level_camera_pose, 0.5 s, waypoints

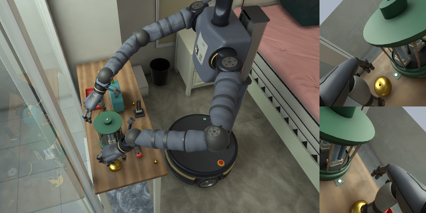R -306 1065 834, 0 100 0, -70 0 -72, 78, tips 15 0 125, 24 93 126, 6 93 125, -10 40 66, -21 39 60. L -194 1066 587, 0 100 0, 100 0 3, 78, tips 15 -1 125, 24 -93 126, 6 -93 125, -10 -40 67, -21 -39 60. Base. Camera 1124, 1 77 64, 100 -1 0
R423766458500600500430500428078t500500500i500500500m500500500r500500500l500500500 L452766397500600500600500503078t500500500i500500500m500500500r500500500l500500500 B500500500

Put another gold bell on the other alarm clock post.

R427766466500600500464500407078t500501500i500499500 L452777397500600500600500503077i500501500m500499500
